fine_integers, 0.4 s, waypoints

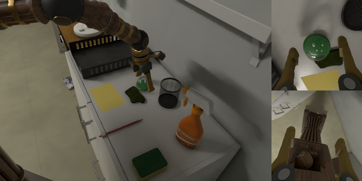R 365 12 399, 0 0 -100, 0 -100 0, 100. L 505 541 44, 12 12 -99, 71 -71 0, 98. Camera 658 -87 600, -21 69 -69, 95 31 2
36497,1217,39932,31385,8,-14,10000,50464,54097,4369,-28339,-11725,-2471,9838

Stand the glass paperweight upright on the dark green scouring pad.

36483,1186,39949,31392,9,-5,10000,50707,54430,1625,-28334,-11707,-2517,9839
